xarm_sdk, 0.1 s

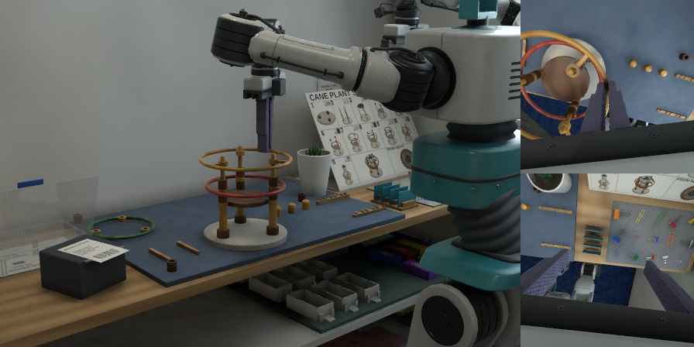R 435 -220 304, 0 0 -100, 0 -100 0, 128. L 455 235 203, 1 0 -100, 43 -90 1, 6. Base. Camera -804 1261 552, 75 -61 -25, -63 -78 0
right.set_servo_cartesian([435.3, -220.1, 303.6, -180.0, 0.0, 0.0])
right.set_gripper_position(850)
left.set_servo_cartesian([454.9, 234.8, 202.7, 179.6, -0.2, 25.6])
left.set_gripper_position(42)
base.move(0.0, 0.0, 0.0)

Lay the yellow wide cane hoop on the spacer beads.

right.set_servo_cartesian([435.4, -220.1, 303.6, -180.0, 0.0, 0.0])
left.set_servo_cartesian([454.9, 234.8, 181.7, 179.6, -0.2, 25.6])
left.set_gripper_position(0)
base.move(-0.1, 0.0, 0.0)
